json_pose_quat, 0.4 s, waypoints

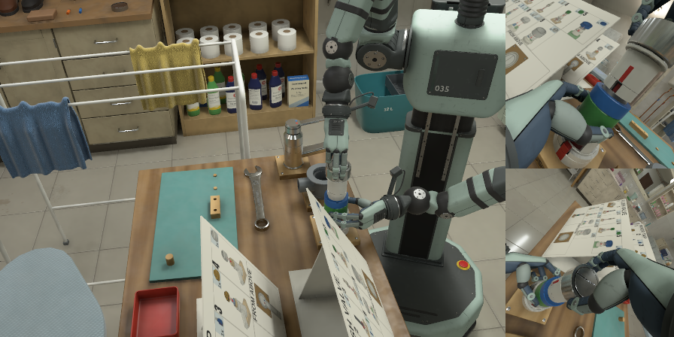R 405 -248 220, 0 0 -100, 99 14 0, 54, tips 12 6 104, 20 72 105, 5 72 105, -8 36 47. L 408 -244 89, -12 -99 -8, -99 12 -2, 51, tips 15 -8 105, 20 -72 107, 7 -71 105, -9 -37 47. Base. Camera 1326 -134 950, -74 -26 -62, -29 95 -6
{"right": {"position": [0.405, -0.248, 0.220], "rotation": [0.002, 0.654, 0.756, 0.001], "gripper": 0.054, "thumb": [0.012, 0.006, 0.104], "index": [0.020, 0.072, 0.105], "middle": [0.005, 0.072, 0.105], "ring": [-0.008, 0.036, 0.047]}, "left": {"position": [0.408, -0.244, 0.089], "rotation": [0.504, 0.483, -0.554, 0.453], "gripper": 0.051, "thumb": [0.015, -0.008, 0.105], "index": [0.020, -0.072, 0.107], "middle": [0.007, -0.071, 0.105], "ring": [-0.009, -0.037, 0.047]}, "base": [0.000, 0.000, 0.000]}

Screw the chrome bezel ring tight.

{"right": {"position": [0.406, -0.250, 0.220], "rotation": [0.001, 0.652, 0.758, -0.001], "gripper": 0.061, "thumb": [0.013, 0.001, 0.104], "index": [0.020, 0.076, 0.105], "middle": [0.005, 0.077, 0.105], "ring": [-0.008, 0.035, 0.047]}, "left": {"position": [0.409, -0.245, 0.081], "rotation": [0.505, 0.490, -0.553, 0.445], "gripper": 0.037, "thumb": [0.016, -0.047, 0.093], "index": [0.018, -0.062, 0.107], "middle": [0.004, -0.049, 0.099]}}
